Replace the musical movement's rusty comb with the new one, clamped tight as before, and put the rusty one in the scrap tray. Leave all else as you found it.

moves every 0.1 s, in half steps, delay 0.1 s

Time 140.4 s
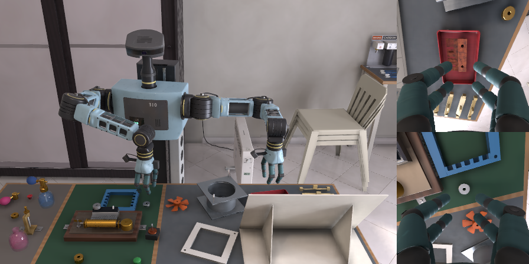C527 R454716547499600500511500599037t519473631i519527631m481526631r481474631e384644572 L573707557500600500480500598031t519523631i519476631m481477631r481523631e571665632

R501544505498456499500
R498522503500478500500
R496506502500494500500
hold
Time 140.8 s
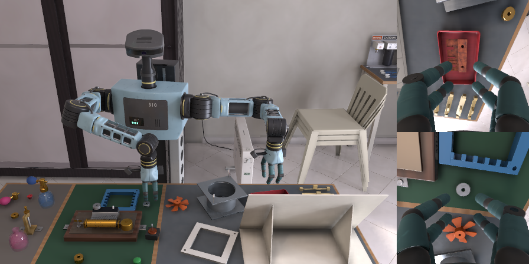C527 R454723548500600500484500599037t519473631i519527631m481526631r481474631e384647571 L573707557500600500480500598031t519523631i519476631m481477631r481523631e571665632

hold
hold
R499522502
R500544504
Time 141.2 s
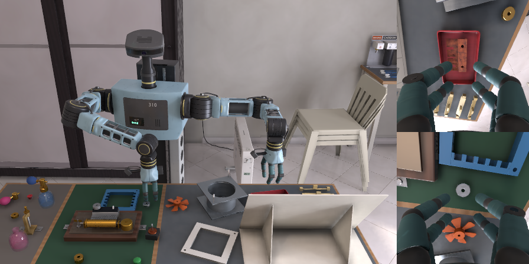C527 R454724548500600500484500599037t519473631i519527631m481526631r481474631e384647571 L573707557500600500480500598031t519523631i519476631m481477631r481523631e571665632

R500556504
R498550503
R498530503
R498514503
